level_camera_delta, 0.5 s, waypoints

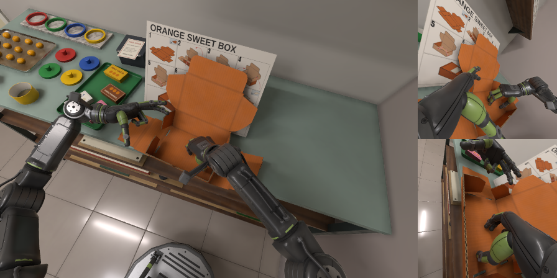R 2 632 248, 1 100 -2, -52 2 85, 58, tips 15 10 124, 24 82 125, 6 84 125, -10 40 66, -21 39 60. L -158 542 315, 75 19 -63, -65 7 -76, 96, tips 17 31 114, 27 -143 97, 4 -129 119, -10 -37 59, -21 -38 54. Base. Camera 1510, 6 89 46, 100 -6 0

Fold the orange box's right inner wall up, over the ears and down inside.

R502508498497500498501t500500500i500496501m500504502r500500500l500500501 L522516522501503499500t500500500i500500500m500500500r500500500l501500500 B500500500
